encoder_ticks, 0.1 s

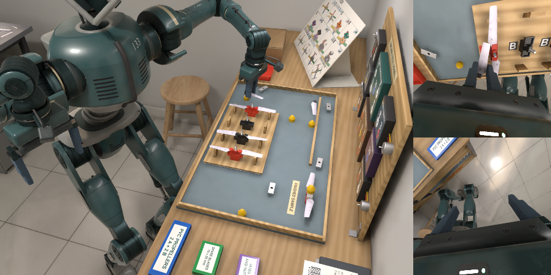R joints 133 78 -97 130 -60 110 -125, 280 -302 1059, 0 0 -100, 4 -100 0, 110. L joints 89 104 -95 130 89 -90 31, 256 420 869, -8 0 -100, 9 -100 -1, 19. Torso joints 325. Base. Camera 910 -468 1589, -54 54 -65, 73 69 -3
3558,2930,940,3529,1368,3296,625,110,3062,3230,973,3528,3056,1027,2406,19,325,0,0,2048

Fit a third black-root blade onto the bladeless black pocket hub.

3558,2931,940,3529,1368,3296,625,110,3062,3094,993,3511,3059,1044,2668,14,325,0,0,2048
